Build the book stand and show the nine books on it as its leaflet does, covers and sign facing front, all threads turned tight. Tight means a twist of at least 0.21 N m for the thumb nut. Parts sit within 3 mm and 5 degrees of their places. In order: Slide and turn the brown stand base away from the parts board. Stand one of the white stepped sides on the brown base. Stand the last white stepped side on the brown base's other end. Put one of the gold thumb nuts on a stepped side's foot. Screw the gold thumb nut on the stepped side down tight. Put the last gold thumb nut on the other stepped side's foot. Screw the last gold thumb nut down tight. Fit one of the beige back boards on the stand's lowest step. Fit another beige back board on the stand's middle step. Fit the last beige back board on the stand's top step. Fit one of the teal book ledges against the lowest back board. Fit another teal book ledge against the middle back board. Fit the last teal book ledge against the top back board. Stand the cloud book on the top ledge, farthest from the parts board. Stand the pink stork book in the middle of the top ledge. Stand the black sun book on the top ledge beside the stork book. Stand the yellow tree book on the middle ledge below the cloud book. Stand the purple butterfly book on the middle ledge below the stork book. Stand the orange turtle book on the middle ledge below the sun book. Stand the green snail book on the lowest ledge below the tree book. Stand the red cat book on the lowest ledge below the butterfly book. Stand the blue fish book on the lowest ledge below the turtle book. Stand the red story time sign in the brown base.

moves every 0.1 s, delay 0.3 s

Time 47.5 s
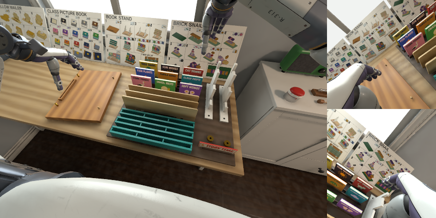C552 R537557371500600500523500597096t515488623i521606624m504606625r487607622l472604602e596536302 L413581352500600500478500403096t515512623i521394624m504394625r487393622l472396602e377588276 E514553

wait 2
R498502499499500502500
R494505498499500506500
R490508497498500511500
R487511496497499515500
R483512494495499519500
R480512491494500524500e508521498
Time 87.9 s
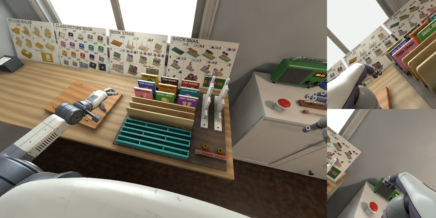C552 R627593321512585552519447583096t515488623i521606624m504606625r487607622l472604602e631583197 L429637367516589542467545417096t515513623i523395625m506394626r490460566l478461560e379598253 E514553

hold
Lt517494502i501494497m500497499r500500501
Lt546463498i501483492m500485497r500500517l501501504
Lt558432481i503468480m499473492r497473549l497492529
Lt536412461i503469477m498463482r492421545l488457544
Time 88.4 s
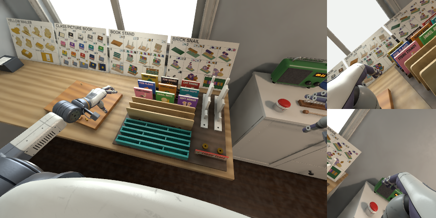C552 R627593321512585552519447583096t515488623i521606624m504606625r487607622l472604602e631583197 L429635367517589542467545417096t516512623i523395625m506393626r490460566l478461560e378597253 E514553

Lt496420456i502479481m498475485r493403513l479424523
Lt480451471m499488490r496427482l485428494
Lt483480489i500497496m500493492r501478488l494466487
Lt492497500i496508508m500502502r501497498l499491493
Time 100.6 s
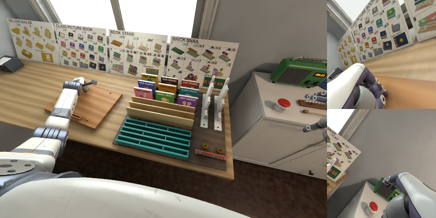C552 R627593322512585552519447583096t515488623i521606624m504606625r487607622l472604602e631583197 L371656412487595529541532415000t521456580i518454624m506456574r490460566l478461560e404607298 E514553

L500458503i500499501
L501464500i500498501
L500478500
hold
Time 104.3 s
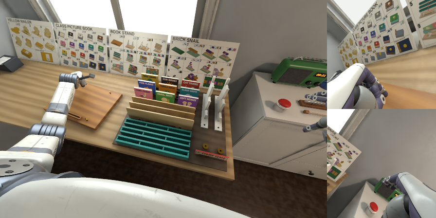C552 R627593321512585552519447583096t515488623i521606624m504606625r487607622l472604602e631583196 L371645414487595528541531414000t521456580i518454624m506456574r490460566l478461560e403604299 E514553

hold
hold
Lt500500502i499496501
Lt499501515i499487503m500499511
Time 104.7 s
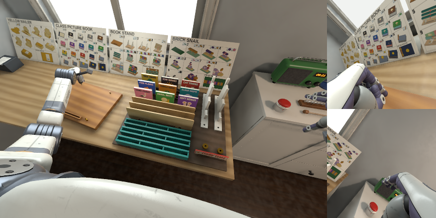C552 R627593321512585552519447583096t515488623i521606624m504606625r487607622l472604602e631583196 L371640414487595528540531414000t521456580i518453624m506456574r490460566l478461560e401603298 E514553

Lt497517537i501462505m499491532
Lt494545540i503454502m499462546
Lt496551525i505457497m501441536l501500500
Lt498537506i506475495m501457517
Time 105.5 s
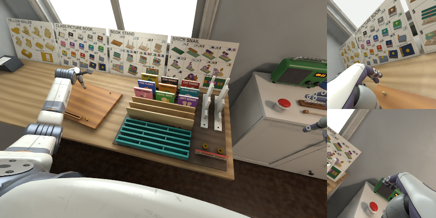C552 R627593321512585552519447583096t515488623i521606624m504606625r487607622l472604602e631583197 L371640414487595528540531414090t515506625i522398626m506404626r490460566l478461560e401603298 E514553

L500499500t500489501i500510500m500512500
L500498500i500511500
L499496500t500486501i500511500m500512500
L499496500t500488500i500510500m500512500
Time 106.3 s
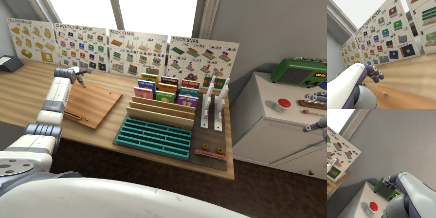C552 R627593321512585552519447583096t515488623i521606624m504606625r487607622l472604602e631583197 L371639414487595528540531414070t515496625i524411626m506411625r490460566l478461560e401603298 E514553

L499496500t500491500i500506500m500505500
L500496500t500497500i500505500m500505500
L499498500t500496500
L499500500t500497499i500504499m500503499
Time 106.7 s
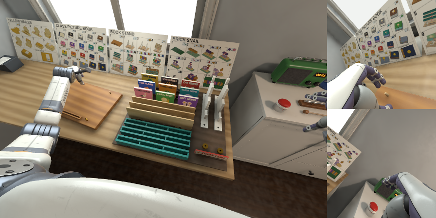C552 R627593321512585552519447583096t515488623i521606624m504606625r487607622l472604602e631583197 L371637414487595528540531414040t515481625i524427626m506427625r490460566l478461560e400602298 E514553

L499503500t500490498i499506499m500505499r500499498l501499498
L500504500t500499500i500499500m501500500r501500500l501500500
L500505500m500499501r500500501
L500505499r500500501l500500501
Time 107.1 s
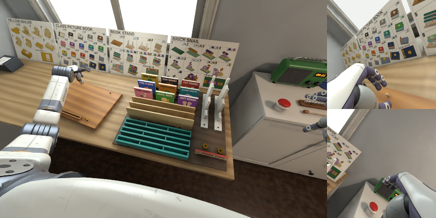C552 R627593321512585552519447583096t515488623i521606624m504606625r487607622l472604602e631583197 L370637414487595528540531414029t515476624i524432625m506432625r490460566l478461560e399602298 E514553

L500504499500499500500i500499500m500499500
L500504500
L500504500
L500504500
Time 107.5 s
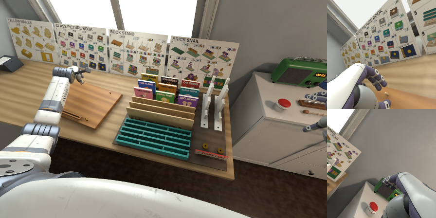C552 R627593321512585552519447583096t515488623i521606624m504606625r487607622l472604602e631583197 L370638414487595528540531414027t515474624i524432625m506432625r490460566l479461560e400602298 E514553

L500503500
L500502500
hold
hold
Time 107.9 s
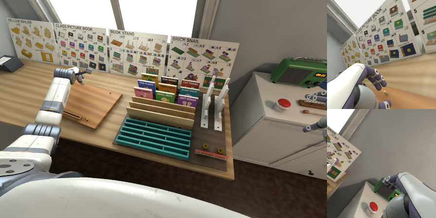C552 R627593321512585552519447583096t515488623i521606624m504606625r487607622l472604602e631583197 L370640414487595528541531414028t515474624i523431625m506432625r490460566l479461560e400602298 E514553

B500504495
B500514482
B500529464
B499543447
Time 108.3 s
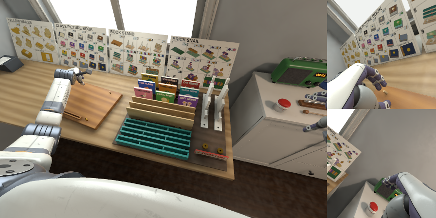C552 R627593321512585552519447583096t515488623i521606624m504606625r487607622l472604602e631583197 L370640414487595528541531414028t515474624i523431625m506432625r490460566l479461560e400603298 E514553

B497552437
B494554434
B493548440
B493539451
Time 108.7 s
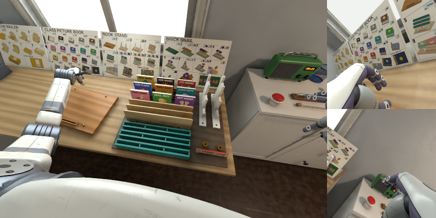C552 R626593321512585552519447583096t515488623i521606624m504606625r487607622l472604602e630583197 L370640414486595528541531414028t515474624i523431625m506432625r490460566l479461560e399603298 E514553

B494524469
B497509488
hold
hold
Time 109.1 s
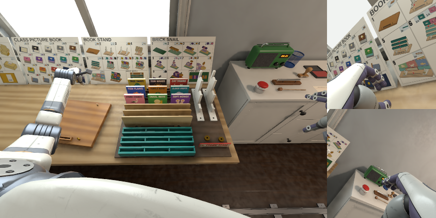C552 R627592321512585552519447583096t515488623i521606624m504606625r487607622l472604602e632583197 L371641414487595528541531414028t515474624i523431625m506432625r490460566l479461560e401603298 E514553

hold
hold
hold
hold
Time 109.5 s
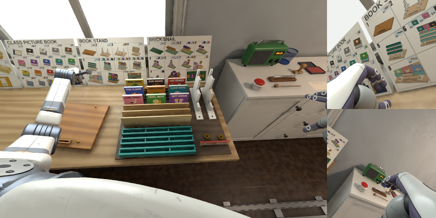C552 R627593321512585552519447583096t515488623i521606624m504606625r487607622l472604602e631583197 L370640414487595528541531414028t515474624i523431625m506432625r490460566l479461560e400603298 E514553

hold
hold
E512500
E538499
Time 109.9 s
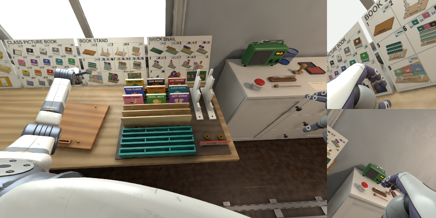C552 R627592321512585552519447583096t515488623i521606624m504606625r487607622l472604602e632583197 L371640414487595528541531414028t515474624i523431625m506432625r490460566l479461560e401603298 E514553

E568499
E585498
E579498
E553499
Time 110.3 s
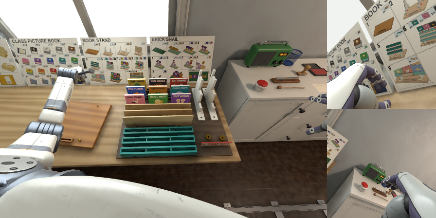C552 R630592316514585551522447582096t515488623i521606624m504606625r487607622l472604602e630583191 L378640419488595528538531413028t515474624i523431625m506432625r490460566l479461560e403603302 E516553

hold
hold
hold
hold
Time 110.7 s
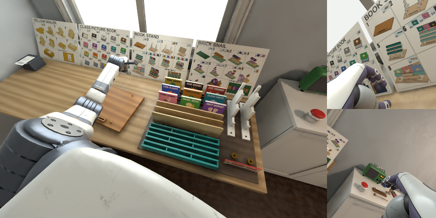C552 R650593272529585544547447571096t515488623i521606624m504606625r487607622l472604602e610583154 L442641449497595531508531405028t515474624i523431625m506432625r490460566l479461560e429603330 E534552

hold
hold
L504489497500501500500
L509479492499503501500
L521475482499508503500
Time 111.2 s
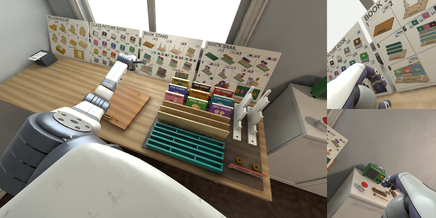C552 R651593267531585543549447569096t515488623i521606624m504606625r487607622l472604602e607583150 L450640451498595531505531405028t515474624i523431625m506432625r490460566l479461560e433603332 E537552

L534480472498512505500
L543485466498515505500
L546488465498515505500
L547491464498516506500
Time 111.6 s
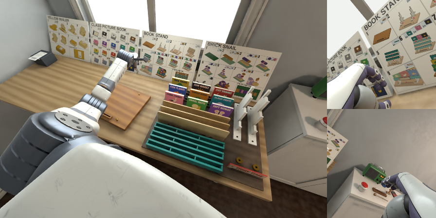C552 R651593267531585543549447569096t515488623i521606624m504606625r487607622l472604602e607583150 L455633446498595530498530405028t515474624i523431625m506432625r490460566l479461560e430603331 E537552

L547491464498516506500
L548490464499517506500
L549490465499517506500
L548490466499517506500
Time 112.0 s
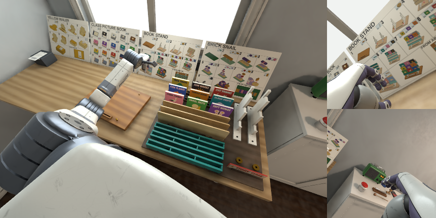C552 R651593267531585543549447569096t515488623i521606624m504606625r487607622l472604602e607583150 L473628432496596528476527407028t515474624i523431625m506432625r490460566l479461560e427605327 E537552

L549489466500516506500
L549489466500516506500
L549490466501517507500
L549490467501517506500
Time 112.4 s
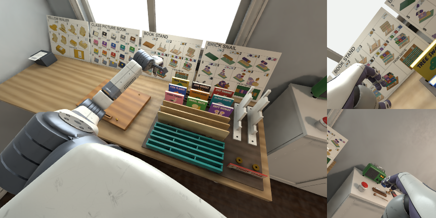C552 R651593267531585543549447569096t515488623i521606624m504606625r487607622l472604602e607583150 L493624419495596529453523415028t515474624i523431625m506432625r490460566l479461560e428606327 E537552

L549490467501517506500
L550489468502517506500
L549489469503517506500
L550490468503517505500
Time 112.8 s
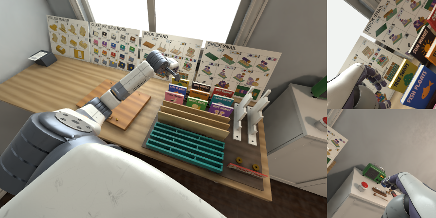C552 R651593267531585543549447569096t515488623i521606624m504606625r487607622l472604602e607583150 L513620406493595532433519428028t515474624i523431625m506432625r490460566l479461560e434606330 E537552

L550490468503517505500
L549490470503517505500
L550490471504517505500
L551490470504518505500
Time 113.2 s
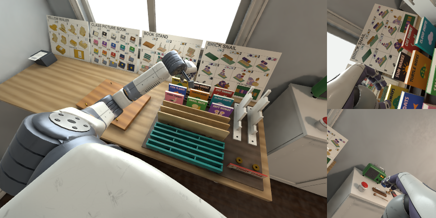C552 R651593267531585543549447569096t515488623i521606624m504606625r487607622l472604602e607583150 L533616393493593537417515447028t515474624i523431625m506432625r490460566l479461560e444606333 E537552

L551490470505517505500
L551490471505517504500
L551490472505517504500
L551490473505518503500
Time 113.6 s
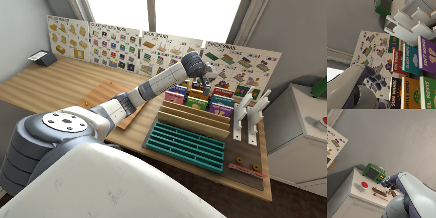C552 R651593267531585543549447569096t515488623i521606624m504606625r487607622l472604602e607583150 L553612382496590543405510469028t515474624i523431625m506432625r490460566l479461560e458605336 E537552

L552490473506518503500
L552493473506518502500
L552497474506518502500
L551505475506518502500
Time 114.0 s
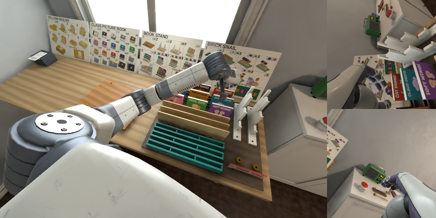C552 R651593267531585543549447569096t515488623i521606624m504606625r487607622l472604602e607583150 L574608371502586550400506493028t515474624i523431625m506432625r490460566l479461560e474601338 E537552

L548514477507517501500
L540524481506514500500
L529531487504511500500
L518534492502507500500
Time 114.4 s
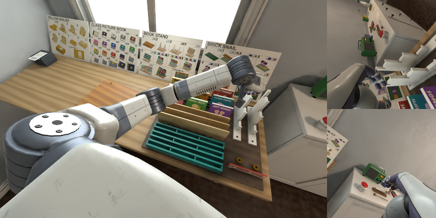C552 R651593267531585543549447569096t515488623i521606624m504606625r487607622l472604602e607583150 L596607362512582556402502518028t515474624i523431625m506432625r490460566l479461560e489596336 E537552

L509533496501504500500
L504530498
L502524500
L501514500
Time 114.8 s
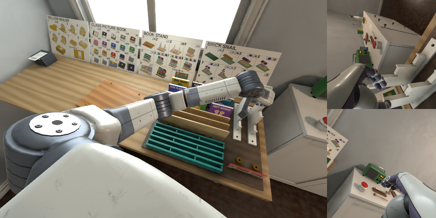C552 R651593267531585543549447569096t515488623i521606624m504606625r487607622l472604602e607583150 L607619357519579558405500531028t515474624i523431625m506432625r490460566l479461560e496597332 E537552

hold
L500500500
hold
hold
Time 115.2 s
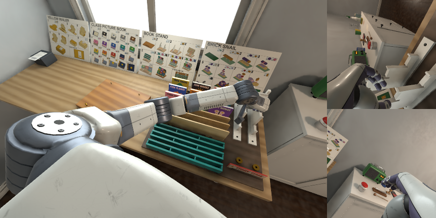C552 R651593267531585543549447569096t515488623i521606624m504606625r487607622l472604602e607583150 L608627357519579558405500532028t515474624i523431625m506432625r490460566l479461560e496600329 E537552

L500493503
L500488505
L501496510
L501513511
L500519509500500499500
L500516504
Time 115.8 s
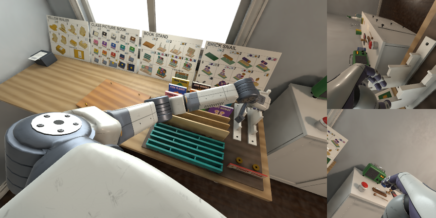C552 R651593267531585543549447569096t515488623i521606624m504606625r487607622l472604602e607583150 L608625358520579558405500532028t515474624i523431625m506432625r490460566l479461560e496599330 E537552

L500509501
hold
hold
hold
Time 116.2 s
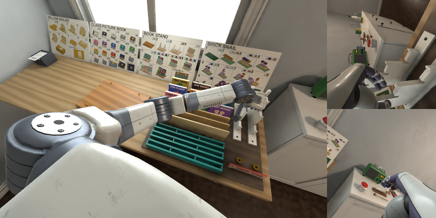C552 R651593267531585543549447569096t515488623i521606624m504606625r487607622l472604602e607583150 L608630361520579558405501532028t515474624i523431625m506432625r490460566l479461560e496600330 E537552

L500508500499501501500
L500517500
L501522499
L501521499t500494500i500505500m500505500
